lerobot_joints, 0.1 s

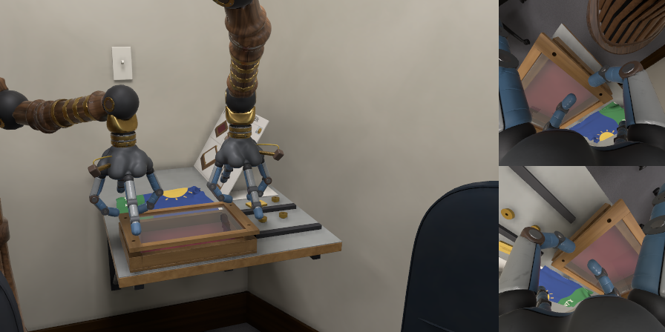R joints 103 88 -133 115 66 -52 -105, 324 -608 112, 0 0 -100, -59 81 0, 40, tips 0 -30 163, 145 0 159, 0 29 163, -145 0 159. L joints -45 32 -58 87 27 -103 52, 149 -370 111, 0 0 -100, -60 80 0, 40, tips 0 30 163, 146 0 157, 0 -30 163, -146 0 157. Torso joints 505. Base. Camera -886 -980 587, 92 26 -29, 28 -96 1
{"right_j1.pos": 102.8, "right_j2.pos": 88.3, "right_j3.pos": -133.1, "right_j4.pos": 115.1, "right_j5.pos": 66.4, "right_j6.pos": -52.4, "right_j7.pos": -105.3, "right_grip.pos": 20, "right_thumb_x.pos": 0.0, "right_thumb_y.pos": -29.7, "right_thumb_z.pos": 162.6, "right_index_x.pos": 144.7, "right_index_y.pos": 0.0, "right_index_z.pos": 158.9, "right_middle_x.pos": 0.2, "right_middle_y.pos": 29.4, "right_middle_z.pos": 163.1, "right_ring_x.pos": -144.6, "right_ring_y.pos": 0.0, "right_ring_z.pos": 158.9, "left_j1.pos": -45.0, "left_j2.pos": 32.3, "left_j3.pos": -58.1, "left_j4.pos": 86.6, "left_j5.pos": 27.5, "left_j6.pos": -103.3, "left_j7.pos": 52.1, "left_grip.pos": 20, "left_thumb_x.pos": 0.0, "left_thumb_y.pos": 29.7, "left_thumb_z.pos": 162.8, "left_index_x.pos": 146.3, "left_index_y.pos": 0.0, "left_index_z.pos": 157.4, "left_middle_x.pos": 0.1, "left_middle_y.pos": -29.5, "left_middle_z.pos": 162.8, "left_ring_x.pos": -146.3, "left_ring_y.pos": 0.1, "left_ring_z.pos": 157.1, "t1.pos": 504.5, "forward.pos": 0.0, "left.pos": 0.0, "turn_left.pos": 0.0}

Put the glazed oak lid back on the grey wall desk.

{"right_j1.pos": 102.6, "right_j2.pos": 87.5, "right_j3.pos": -133.8, "right_j4.pos": 114.4, "right_j5.pos": 65.1, "right_j6.pos": -52.2, "right_j7.pos": -105.1, "right_grip.pos": 20, "right_thumb_x.pos": 0.0, "right_thumb_y.pos": -29.8, "right_thumb_z.pos": 162.2, "right_index_x.pos": 146.3, "right_index_y.pos": 0.0, "right_index_z.pos": 157.2, "right_middle_x.pos": 0.2, "right_middle_y.pos": 30.1, "right_middle_z.pos": 162.9, "right_ring_x.pos": -146.3, "right_ring_y.pos": 0.0, "right_ring_z.pos": 157.3, "left_j1.pos": -45.3, "left_j2.pos": 32.1, "left_j3.pos": -58.2, "left_j4.pos": 85.5, "left_j5.pos": 27.2, "left_j6.pos": -102.3, "left_j7.pos": 51.9, "left_grip.pos": 20, "left_thumb_x.pos": 0.0, "left_thumb_y.pos": 29.8, "left_thumb_z.pos": 162.9, "left_index_x.pos": 145.8, "left_index_y.pos": 0.0, "left_index_z.pos": 156.9, "left_middle_x.pos": 0.1, "left_middle_y.pos": -30.0, "left_middle_z.pos": 162.8, "left_ring_x.pos": -146.4, "left_ring_y.pos": 0.1, "left_ring_z.pos": 157.0, "t1.pos": 504.3, "forward.pos": -0.1, "left.pos": 0.0, "turn_left.pos": 0.0}
